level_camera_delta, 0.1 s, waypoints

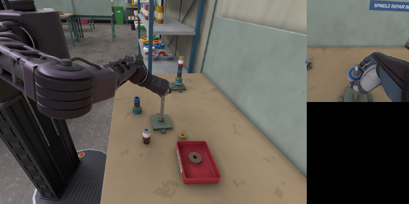R 48 324 583, 16 79 59, 97 0 -26, 22, tips 13 19 104, 12 69 104, 5 38 52, -9 36 47, -18 35 43. Camera 506, 2 55 84, 100 -3 0

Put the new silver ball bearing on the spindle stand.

R500540501500500500485t505540480i508449476m500500500r501499500l500500500
